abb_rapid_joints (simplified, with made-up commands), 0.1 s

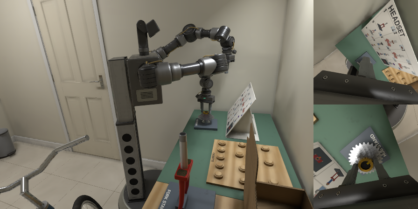R joints 94 -6 -109 92 -70 3 141, 450 33 872, 0 0 -100, -73 68 0, 48. L joints 124 2 -131 62 -71 48 -16, 631 140 1124, 0 0 -100, 30 -95 0, 0. Torso joints 732. Base. Camera 79 -1183 1390, 2 94 -33, 100 -5 -8
T_ROB_R: MoveAbsJ [94.2,-6.4,-109.1,92.2,-70.3,3.5,141.3], v10, fine, tool0;
T_ROB_R: g_MoveTo 47.9;
T_ROB_L: MoveAbsJ [123.8,1.8,-131.0,62.4,-71.1,47.6,-16.4], v10, fine, tool0;
T_ROB_L: g_MoveTo 0.0;
Set_torso [731.7];
Set_base [0.0,0.0,0.0];

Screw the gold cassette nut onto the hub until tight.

T_ROB_R: MoveAbsJ [94.2,-6.4,-109.1,92.2,-70.4,3.5,141.2], v10, fine, tool0;
T_ROB_R: g_MoveTo 53.9;
T_ROB_L: MoveAbsJ [123.8,1.7,-131.1,62.2,-71.1,47.7,-16.4], v10, fine, tool0;
